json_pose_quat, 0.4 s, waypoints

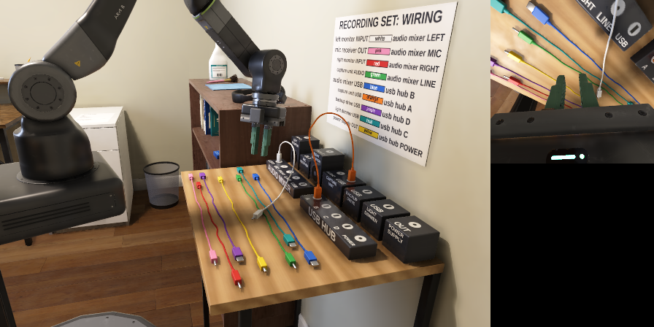R 529 -127 878, -15 -6 -99, 44 -90 -1, 20. Base. Camera 19 -835 1153, 52 79 -34, 84 -55 0
{"arm": {"position": [0.529, -0.127, 0.878], "rotation": [0.015, 0.970, 0.228, -0.079], "gripper": 0.020}, "base": [0.000, 0.000, 0.000]}

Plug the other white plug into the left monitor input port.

{"arm": {"position": [0.491, -0.213, 0.839], "rotation": [0.076, 0.923, 0.214, -0.312]}}
